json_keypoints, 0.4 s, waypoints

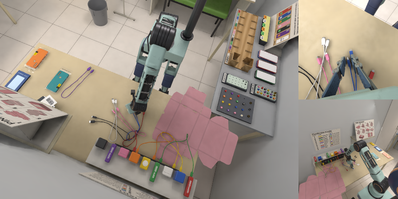R 467 -46 27, -22 -26 -94, -76 65 -1, 22. Base. Camera 819 102 1105, -38 -4 -92, -34 93 10
{"arm": {"points": [492.8, -14.4, 140.2, 482.8, -59.8, 27.6, 451.0, -32.4, 27.2]}, "base": [0.0, 0.0, 0.000]}

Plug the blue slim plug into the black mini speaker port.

{"arm": {"points": [480.4, -28.1, 150.8, 467.8, -72.9, 38.2, 437.4, -44.0, 37.9]}, "base": [-0.1, -0.1, 0.000]}
